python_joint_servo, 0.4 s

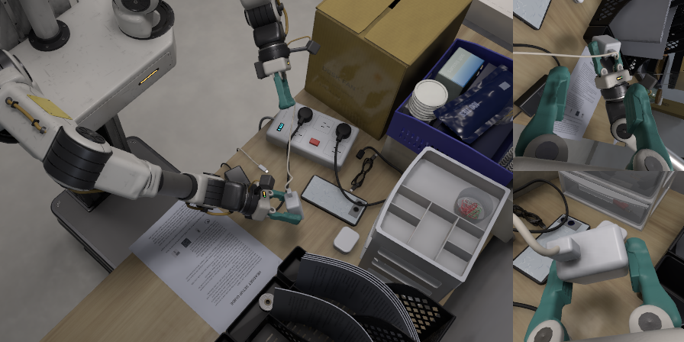R joints 7 74 36 94 -22 -38 134, 574 98 126, 72 59 -37, 69 -67 28, 45. L joints 42 19 12 139 -78 -44 -89, 433 235 250, 71 -41 -57, 24 -62 75, 49. Torso joints 691. Camera 842 -348 1224, -31 37 -88, 75 66 1
right.servo_j([0.126, 1.296, 0.635, 1.634, -0.393, -0.662, 2.343])
right.gripper.move(0.045)
left.servo_j([0.735, 0.324, 0.216, 2.429, -1.365, -0.760, -1.545])
left.gripper.move(0.049)
torso.move(0.691)

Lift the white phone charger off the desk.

right.servo_j([0.284, 1.315, 0.697, 1.589, -1.106, -0.562, 2.584])
right.gripper.move(0.035)
left.servo_j([0.525, 0.437, 0.255, 2.155, -1.833, -0.614, -0.613])
left.gripper.move(0.041)
